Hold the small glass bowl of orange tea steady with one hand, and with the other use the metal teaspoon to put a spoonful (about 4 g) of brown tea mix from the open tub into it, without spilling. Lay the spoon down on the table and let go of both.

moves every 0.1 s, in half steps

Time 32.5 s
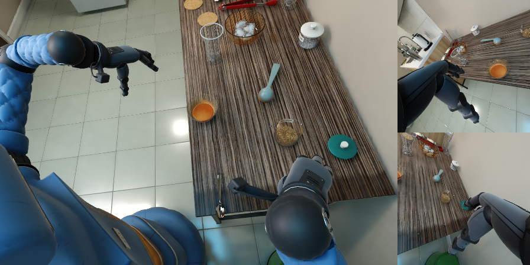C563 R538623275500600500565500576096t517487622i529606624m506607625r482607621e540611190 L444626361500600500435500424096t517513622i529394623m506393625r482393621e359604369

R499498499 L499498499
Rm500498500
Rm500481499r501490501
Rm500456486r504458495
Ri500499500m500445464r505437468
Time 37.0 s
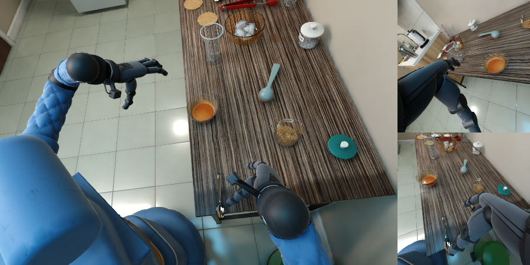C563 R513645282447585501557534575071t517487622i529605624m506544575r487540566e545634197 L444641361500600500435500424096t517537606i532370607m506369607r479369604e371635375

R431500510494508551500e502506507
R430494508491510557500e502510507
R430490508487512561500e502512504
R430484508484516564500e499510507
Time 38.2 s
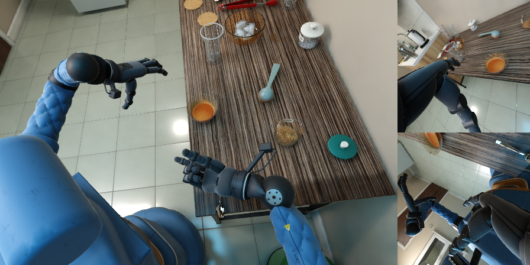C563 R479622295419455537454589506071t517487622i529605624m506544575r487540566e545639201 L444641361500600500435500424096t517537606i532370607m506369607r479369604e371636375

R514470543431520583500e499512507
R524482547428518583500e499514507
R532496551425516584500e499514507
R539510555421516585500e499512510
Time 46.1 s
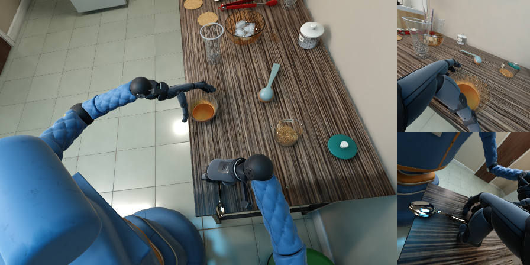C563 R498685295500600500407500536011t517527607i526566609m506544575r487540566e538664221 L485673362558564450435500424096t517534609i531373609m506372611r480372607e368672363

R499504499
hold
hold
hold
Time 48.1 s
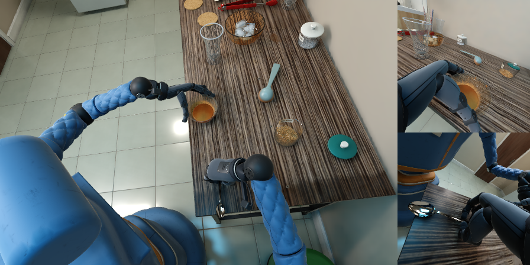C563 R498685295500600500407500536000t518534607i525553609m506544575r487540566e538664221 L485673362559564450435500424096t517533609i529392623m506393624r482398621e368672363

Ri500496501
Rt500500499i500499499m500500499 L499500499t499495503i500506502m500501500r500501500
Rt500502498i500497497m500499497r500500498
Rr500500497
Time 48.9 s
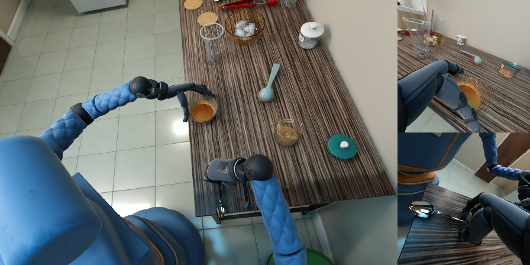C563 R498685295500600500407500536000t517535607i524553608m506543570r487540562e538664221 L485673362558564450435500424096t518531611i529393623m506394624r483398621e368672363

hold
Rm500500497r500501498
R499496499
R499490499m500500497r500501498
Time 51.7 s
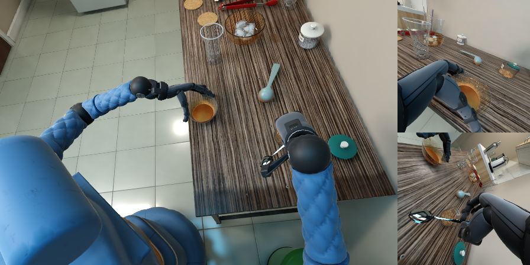C563 R552646313537593507485499599000t517535608i524551609m506544565r487542558e545642222 L485673362558564450435500424096t518530611i529393623m506394624r483398621e368672363

R545484517504532487500
R537488516501532487500
R533492514499532486500
R527492514499532486500
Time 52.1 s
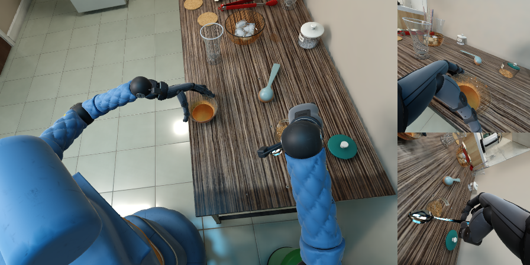C563 R560644317546589498507499600000t517535608i524551609m506544565r487542558e545640228 L485673362558564450435500424096t518530611i529393623m506394624r483398621e368672363

R523494513497532486500
R520492513497532486500e493482537
R523494513497532486500
R525492512498532485500
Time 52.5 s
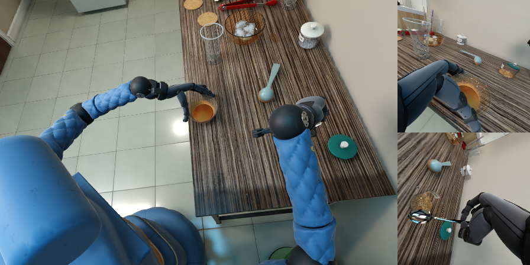C563 R567643320553583482534499594000t517535608i524551609m506544565r487542558e543636236 L485673362558564450435500424096t518530611i529393623m506394624r483398621e368672363

R523494513499532486500
R525494515498532487500
R525494515497532486500
R523494513497532486500
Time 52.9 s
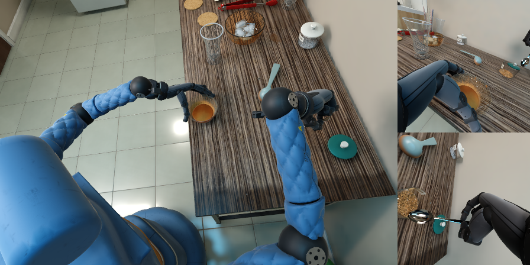C563 R573642323555577467557495582000t517535608i524551609m506544565r487542558e540634245 L485673362558564450435500424096t518530611i529393623m506394624r483398621e368672363

R525494512497532486500
R525494512498530487500
R513494507500518492500
hold
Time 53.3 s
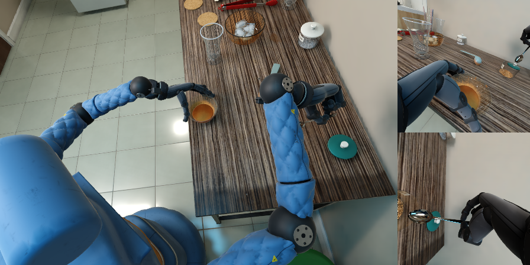C563 R577641324553573456570492571000t517535608i524551609m506544565r487542558e535631254 L485673362558564450435500424096t518530611i529393623m506394624r483398621e368672363

hold
hold
R500510494499514501500
R501522490497528503500i500498499
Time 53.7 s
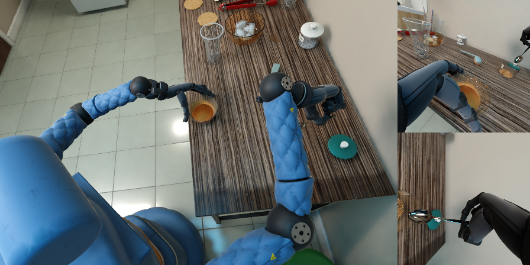C563 R577643324549573452575493566000t517535608i524551609m506544565r487542558e534631255 L485673362558564450435500424096t518530611i529393623m506394624r483398621e368672363

R497528492494528500500
R493528493494524495500
R486532498492514485500
R482532502489504476500
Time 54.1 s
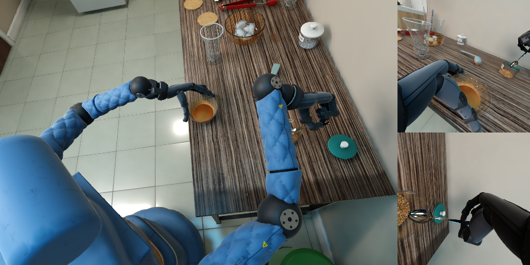C563 R575650323547566441583489554000t517535608i524551609m506544565r487542558e531634260 L485673362558564450435500424096t518530611i529393623m506394624r483398621e368672363

R485528502491500481500
R493524499494500489500
R497520497497500494500
R500518497
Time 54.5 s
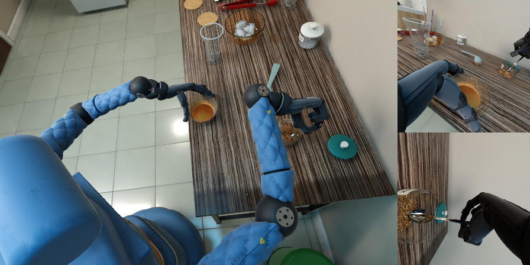C563 R574656323552559439582485555000t517535608i524551609m506544565r487542558e530638261 L485673362558564450435500424096t518530611i529393623m506394624r483398621e368672363

R501514496503500506500
R504510496506500511500e501498499
R504508496508500515500
R503506494508500515500 Lt499496503i500506502m500501501
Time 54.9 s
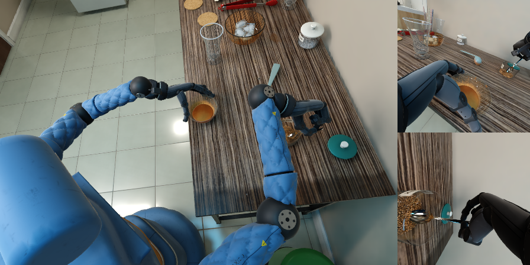C563 R575659322546566441583490554000t517535608i524552609m506544565r487542558e531638260 L485673362558564450435500424096t518530611i529393623m506394624r483398621e368672363

R503506494508500515500
R504506496508500515500
R504508496508500515500
R501508496506500517500
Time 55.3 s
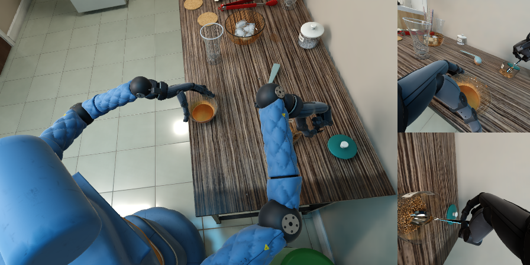C563 R575661322538574445584497554000t517535608i524552609m506544565r487542558e532639258 L485673362558564450435500424096t518530611i529393623m506395625r483398621e368672363

R500508497508500515500
R499510499508500515500
R497510500508500515500
R494510500508500515500
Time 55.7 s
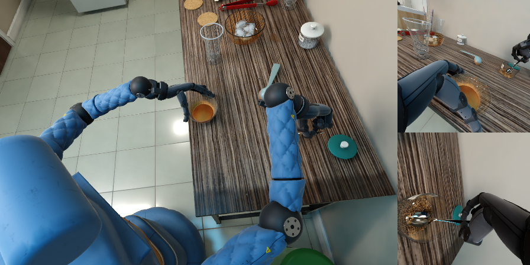C563 R575664323528582449584504554000t517535607i524552609m506544565r487542558e532640258 L485673362558564450435500424096t518530612i529393623m506395625r483398621e368672363

R494510500508500512500
R494508500506500511500
R493508502505500513500
R496506502506500514500
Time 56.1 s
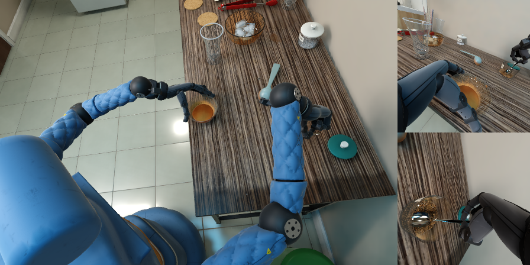C563 R573666323520586453584510554000t516535607i524552609m506544565r487542558e532640257 L485673362558564450435500424096t518530612i529393623m506395625r483398621e368672363

R500504497508500515500
R504504496508500515500
R505502494508500515500
R505502494508500515500
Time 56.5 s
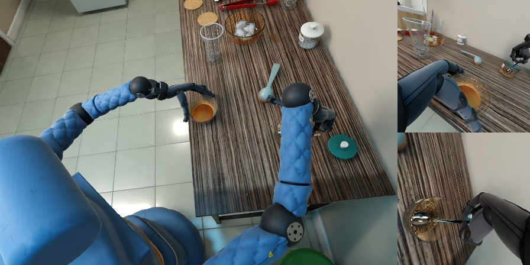C563 R574667323509590458582517555000t516535607i524551608m506544565r487542558e533640256 L485673362558564450435500424096t518530612i529393623m506395625r483398621e368672363

R507502495508500515500
R508500494508500515500
R507502493509500519500
R507504493512500522500
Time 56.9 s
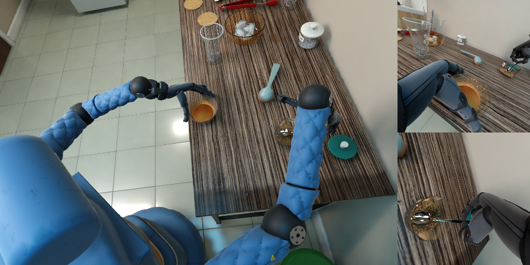C563 R576668322496593464579525556000t516535607i524551608m506544565r487542558e533640256 L485673362558564450435500424096t518530612i529393623m506395625r483398621e368672363

R508504494512500522500
R507504493512500525500
R505502494514500529500
R508500494515500531500
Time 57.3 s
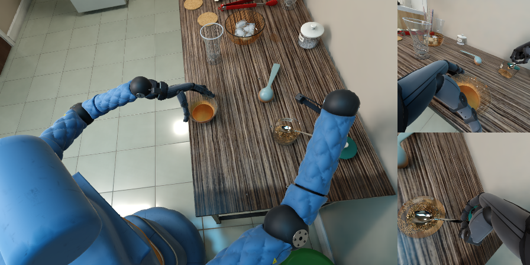C563 R577669322476593473572536559000t517535608i524552609m506544565r487542558e534638255 L485673362558564450435500424096t518530611i529393623m506395625r483398621e368672363

R511496491515500531500
R511488488515502528500
R501482490514506526500
R487480493512510522500
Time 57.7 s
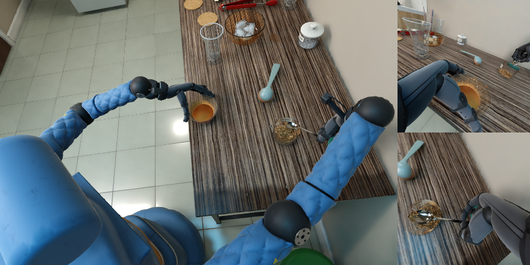C563 R578667321455588484566544561000t517535608i524552609m506544565r487542558e533631257 L485673362558564450435500424096t518530611i529393623m506395625r483398621e368672363

R467482500509510514500
R452486505505508510500
R441486514503508506500
R436484517502508504500e500528494
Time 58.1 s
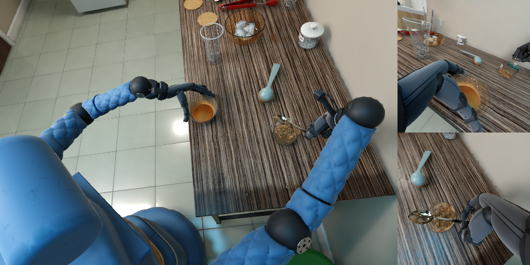C563 R567664324449586491567546558000t517535608i524552609m506544565r487542558e535639253 L485673362558564450435500424096t518530611i529393623m506395625r483398621e368672363

R431484518500506503500e497522500
R430484520500504500500
R426490524500504500500
R423496524500506503500
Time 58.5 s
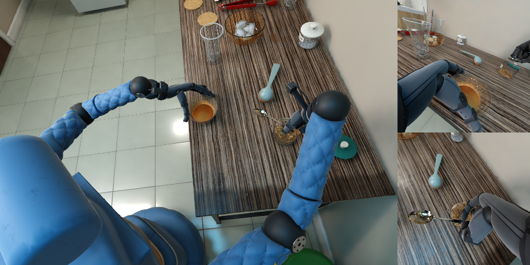C563 R551662329449586493569546556000t517535608i524552609m506544565r487542558e534645253 L485673362558564450435500424096t518530612i529393623m506395625r483398621e368672363

R422500526500506503500e490514510
R422502526500506500500e496502504
R423504524500506500500e499498504
R423508524501504501500e497496506 Le500496503
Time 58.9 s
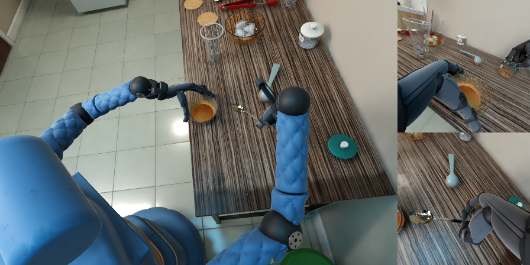C563 R534663334448585495572546552000t517535607i524552609m506544565r487542558e533647254 L485673362558564450435500424096t518530612i529393623m506395625r483398621e368672363

R425512526501504501500e498494509
R423512524500506500500e491498516
R423514524499506501500e481508526
R422510526500506500500
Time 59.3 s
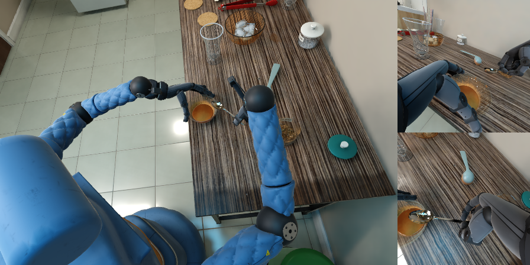C563 R517666340448585497574546549000t517535607i524552609m506544565r487542558e531647257 L485673362558564450435500424096t518530612i529393623m506395625r483398621e367671364

R420506524499506499500e477498533
R424502523499504499500e480486531
R454500515e487490520
R486498503
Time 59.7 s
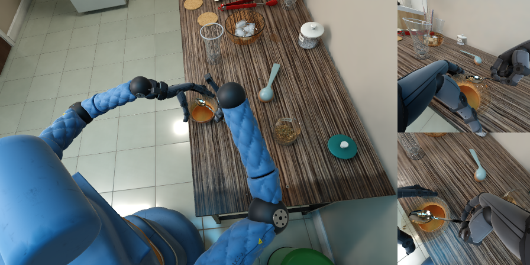C563 R504668344449586498576546547000t517535607i524552609m506544565r487542558e527646263 L485673362558564450435500424096t518530612i529393623m506395625r483398621e367671364

hold
hold
hold
hold
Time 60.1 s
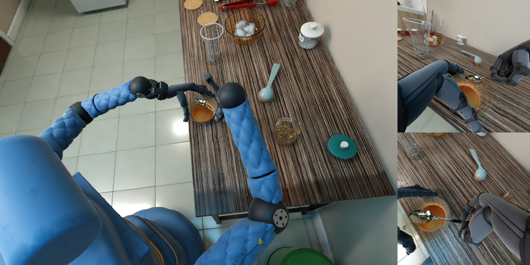C563 R504667344449586498575546547000t517535607i524552609m506544565r487542558e527646263 L485673362558564450435500424096t518530612i529393623m506395625r483398621e367671364

hold
hold
hold
hold
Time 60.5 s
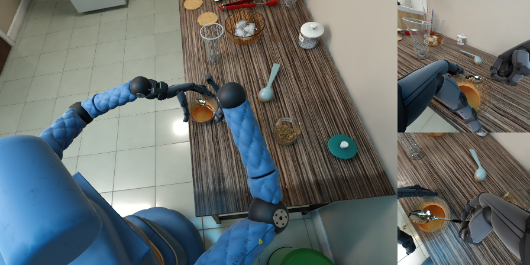C563 R504667344449586498575546547000t517535607i524552609m506544565r487542558e527646263 L485673362558564450435500424096t518530612i529393623m506395625r483398621e367671364

hold
hold
hold
hold
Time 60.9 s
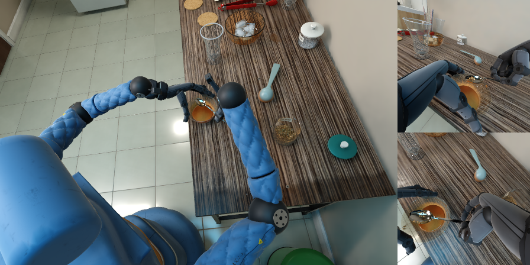C563 R504668344449586498575546547000t517535607i524552609m506544565r487542558e527646263 L485673362558564450435500424096t518530612i529393623m506395625r483398621e367671364

hold
hold
hold
hold
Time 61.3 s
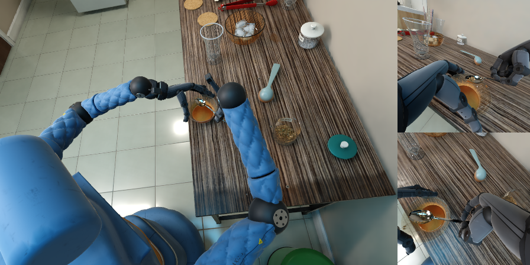C563 R504668344449586498575546547000t517535607i524552609m506544565r487542558e527646263 L485673362558564450435500424096t518530612i529393623m506395625r483398621e367671364

hold
hold
hold
hold
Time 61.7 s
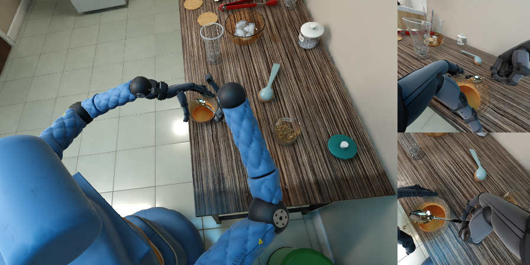C563 R504668344449586498575546547000t517535607i524552609m506544565r487542558e527646263 L485673362558564450435500424096t518530612i529393623m506395625r483398621e367671364

hold
hold
hold
Lt497496502i500505502r500501500
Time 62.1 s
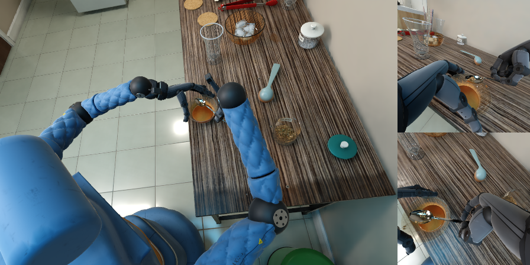C563 R504668344449586498575546547000t517535607i524552609m506544565r487542558e527646263 L485673362558564450435500424096t518530612i529393623m506395625r483398621e367671364

hold
hold
hold
hold
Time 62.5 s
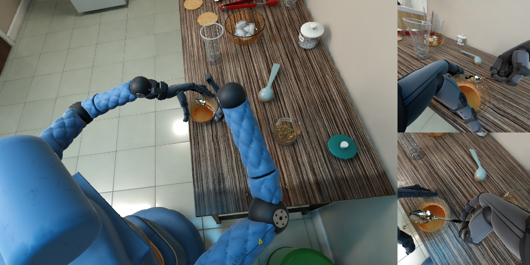C563 R504668344449586498575546547000t517535607i524552609m506544565r487542558e527646263 L485673362558564450435500424096t517530611i529393623m506395625r483399621e367671364

hold
hold
hold
hold
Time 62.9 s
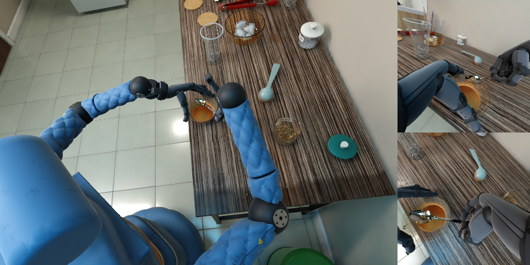C563 R504668344449586498575546547000t517535607i524552609m506544565r487542558e527646263 L485673362558564450435500424096t517530611i529393623m506395625r483399621e367671364

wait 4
Lt499496502
hold
hold
hold
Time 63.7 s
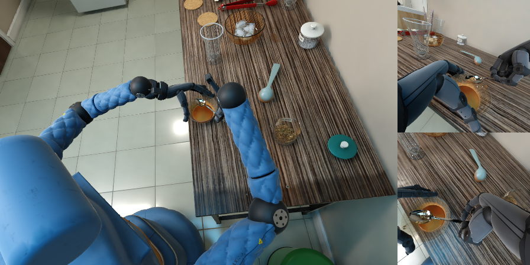C563 R504668344449586498575546547000t517535607i524552609m506544565r487542558e527646263 L485673362559564450435500424096t518530611i529393623m506395625r483399621e367671364

hold
hold
hold
hold
